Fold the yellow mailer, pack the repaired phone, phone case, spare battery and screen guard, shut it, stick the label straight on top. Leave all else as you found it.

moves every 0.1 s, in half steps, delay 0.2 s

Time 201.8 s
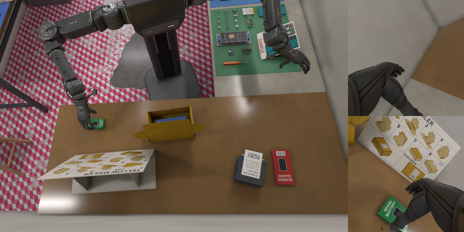C567 R366756353507600498501498400078t513494605i518585605m503585605r489585602l477585587e329695443 L616739400524596486417527548080t513516600i517405601m504404602r489404599l476406582e583691493

L498500502
hold
L498498502
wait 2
R494524501500502500500t500502501i500498501r500499500l500499501
R488548501t500507501i500495501m500498500
R486568501t500501500i500498500m500499500
R488570503t500505501i500497500m500499500
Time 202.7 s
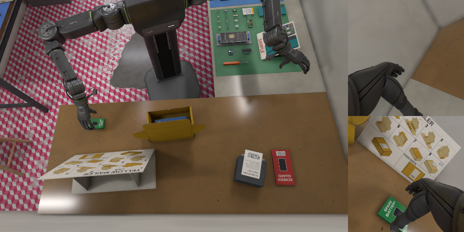C567 R366757353507600498500498400078t513495605i518585605m503585605r489585602l477585587e329695443 L616739400524596486417527548080t513516600i517405601m504404602r489404599l476406582e583691493

R494550503t500509501i500496500m500497500
Rt500511501i500495501
Rt500493498i500504499m500501500 L500500502
R500502502t500491498i500501499m500498500r500497500l500497501
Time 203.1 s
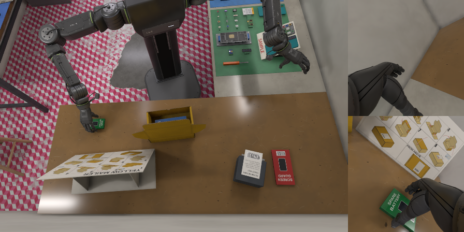C567 R364768353507600498500498400064t513504607i518579606m503582605r489584602l477583588e330696440 L616739399524596486417527548080t513516600i517405601m504404602r489404599l476406582e583691493

Rt500496498i500499499m500495500r500495500l500495502
Ri500496500m500495500r500495500
Rt500503500r500496500l499500500
Rt500504500i500497500m500499500
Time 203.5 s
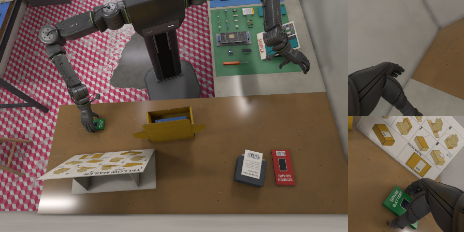C567 R364769353507600498500498400068t513498605i518579605m503580605r489581602l478578590e330696440 L616739399524596486417527548080t513516600i517405601m504404602r489404599l476406582e583691492

Rt500501500i500499500
Rt500505500i500499500m500499500
R500500500t500499500i500501500
hold
R500502502
R500504502
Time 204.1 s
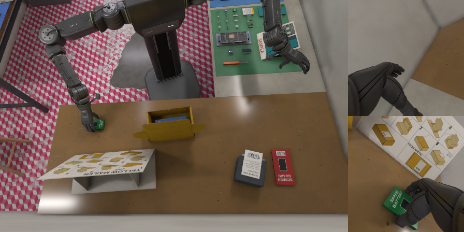C567 R364769353507600498500498400060t513504605i518576606m503576605r490578602l477576591e330696440 L616739399524596486417527548080t513516600i517405601m504404602r489404599l476406582e583691492

hold
hold
R498502502
Rt500502500i500498500m500497500r500497500l500497501
